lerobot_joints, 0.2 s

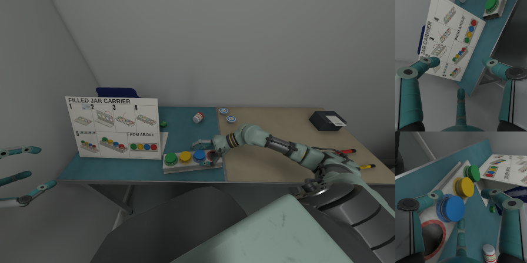R joints 12 60 -26 123 102 -54 40, 416 -184 72, 34 76 -56, 91 -10 41, 80, tips 0 -47 147, 44 25 147, -40 24 147. L joints 57 94 -51 137 102 -44 78, 418 285 266, 62 -53 -57, -78 -48 -41, 90, tips 0 53 147, 46 -27 146, -46 -27 147. Torso joints 348. Base. Head -24 46. Camera 97 -32 583, 63 -28 -72, -41 -91 0
{"right_j1.pos": 12.3, "right_j2.pos": 60.2, "right_j3.pos": -26.0, "right_j4.pos": 123.1, "right_j5.pos": 101.8, "right_j6.pos": -54.3, "right_j7.pos": 40.3, "right_grip.pos": 56, "right_thumb_x.pos": 0.0, "right_thumb_y.pos": -47.0, "right_thumb_z.pos": 146.7, "right_index_x.pos": 43.9, "right_index_y.pos": 25.3, "right_index_z.pos": 146.9, "right_middle_x.pos": -40.0, "right_middle_y.pos": 23.7, "right_middle_z.pos": 147.0, "left_j1.pos": 56.6, "left_j2.pos": 94.0, "left_j3.pos": -50.8, "left_j4.pos": 137.4, "left_j5.pos": 101.7, "left_j6.pos": -43.6, "left_j7.pos": 77.9, "left_grip.pos": 63, "left_thumb_x.pos": 0.0, "left_thumb_y.pos": 53.0, "left_thumb_z.pos": 146.6, "left_index_x.pos": 45.9, "left_index_y.pos": -26.9, "left_index_z.pos": 146.2, "left_middle_x.pos": -45.8, "left_middle_y.pos": -26.5, "left_middle_z.pos": 147.0, "t1.pos": 347.6, "forward.pos": 0.0, "left.pos": 0.0, "turn_left.pos": 0.0, "pan.pos": -24.1, "tilt.pos": 45.9}

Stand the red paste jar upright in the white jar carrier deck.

{"right_j1.pos": 13.0, "right_j2.pos": 61.4, "right_j3.pos": -25.7, "right_j4.pos": 123.9, "right_j5.pos": 102.8, "right_j6.pos": -54.5, "right_j7.pos": 41.2, "right_grip.pos": 59, "right_thumb_x.pos": 0.0, "right_thumb_y.pos": -51.0, "right_thumb_z.pos": 146.7, "right_index_x.pos": 44.2, "right_index_y.pos": 25.5, "right_index_z.pos": 146.9, "right_middle_x.pos": -44.0, "right_middle_y.pos": 25.7, "right_middle_z.pos": 147.0, "left_j1.pos": 56.6, "left_j2.pos": 94.0, "left_j3.pos": -50.8, "left_j4.pos": 137.4, "left_j5.pos": 101.7, "left_j6.pos": -43.6, "left_j7.pos": 77.9, "left_grip.pos": 63, "left_thumb_x.pos": 0.0, "left_thumb_y.pos": 52.9, "left_thumb_z.pos": 146.6, "left_index_x.pos": 46.0, "left_index_y.pos": -26.9, "left_index_z.pos": 146.2, "left_middle_x.pos": -45.2, "left_middle_y.pos": -26.8, "left_middle_z.pos": 147.1, "t1.pos": 347.6, "forward.pos": 0.0, "left.pos": 0.1, "turn_left.pos": 0.0, "pan.pos": -24.0, "tilt.pos": 45.9}
